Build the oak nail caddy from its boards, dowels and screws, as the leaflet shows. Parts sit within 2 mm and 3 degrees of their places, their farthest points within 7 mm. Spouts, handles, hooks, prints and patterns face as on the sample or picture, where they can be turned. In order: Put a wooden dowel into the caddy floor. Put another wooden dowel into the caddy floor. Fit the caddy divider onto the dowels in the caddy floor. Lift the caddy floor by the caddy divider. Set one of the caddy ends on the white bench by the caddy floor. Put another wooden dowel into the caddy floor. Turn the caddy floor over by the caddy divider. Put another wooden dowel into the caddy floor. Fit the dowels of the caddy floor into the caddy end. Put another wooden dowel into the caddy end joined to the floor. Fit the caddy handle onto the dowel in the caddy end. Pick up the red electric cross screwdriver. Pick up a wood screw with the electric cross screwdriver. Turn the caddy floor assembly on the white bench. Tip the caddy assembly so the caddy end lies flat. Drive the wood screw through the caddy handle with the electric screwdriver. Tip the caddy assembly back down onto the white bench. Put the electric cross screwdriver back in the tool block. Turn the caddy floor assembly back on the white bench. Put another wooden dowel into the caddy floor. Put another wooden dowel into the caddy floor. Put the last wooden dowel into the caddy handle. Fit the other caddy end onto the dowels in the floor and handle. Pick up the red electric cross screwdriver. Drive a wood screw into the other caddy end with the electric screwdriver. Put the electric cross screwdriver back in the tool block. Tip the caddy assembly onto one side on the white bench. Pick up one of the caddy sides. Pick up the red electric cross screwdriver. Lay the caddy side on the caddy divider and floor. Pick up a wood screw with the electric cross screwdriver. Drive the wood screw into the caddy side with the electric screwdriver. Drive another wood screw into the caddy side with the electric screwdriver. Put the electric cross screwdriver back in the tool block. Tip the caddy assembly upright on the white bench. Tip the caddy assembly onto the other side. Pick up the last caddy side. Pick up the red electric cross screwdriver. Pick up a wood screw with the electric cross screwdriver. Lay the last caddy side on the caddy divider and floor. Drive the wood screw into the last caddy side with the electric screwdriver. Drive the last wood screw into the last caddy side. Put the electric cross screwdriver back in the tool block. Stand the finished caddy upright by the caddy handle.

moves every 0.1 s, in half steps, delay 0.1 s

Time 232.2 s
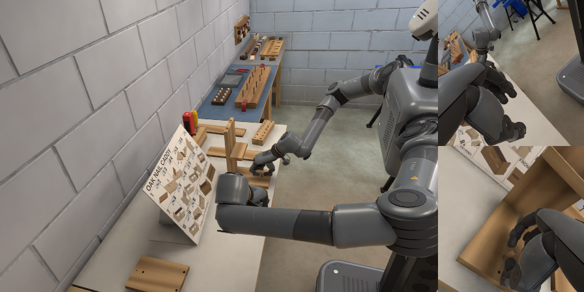C535 R530717500494600504404493527007t518529607i525563609m506544572r487540564e624649550 L514666394499600500452500412042t517482623i526424624m506424624r485424621e572603330

R500494500
R500484500r500500501
R500474500
R498468501e495480510
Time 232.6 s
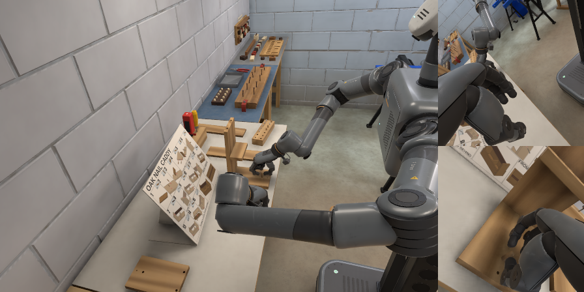C535 R530715500494600504404493526007t517530607i525563609m506544575r487540566e624648550 L514666394499600500452500412042t517482623i526424624m506424624r485424621e572603330

R488470502498500499500
R476480505496500493500
R470494505495502491500
R472504504496500493500
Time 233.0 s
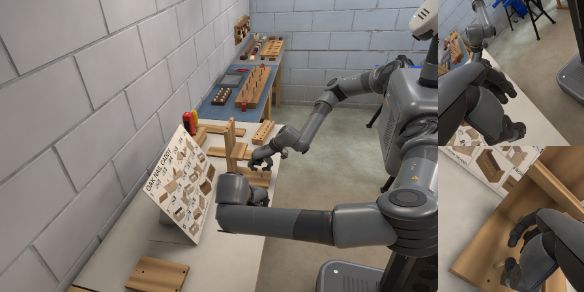C535 R527709501497600502404496527007t517530607i525563609m506544575r487540566e620644551 L514666394499600500452500412042t517482623i526424624m506424624r485424621e572602330

R482514503497500497500
R492522502
R500526500
R502526499500500500500
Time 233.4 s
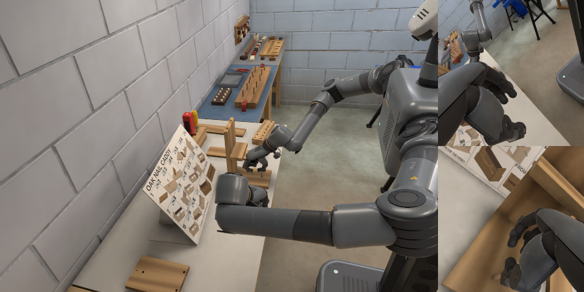C535 R523713501499600500404499527007t517530607i525563609m506544575r487540566e618646549 L514666394499600500452500412042t517482623i526424624m506424624r485424621e572602330

R502526501
R502532501t500500501
R502534501
R503534503
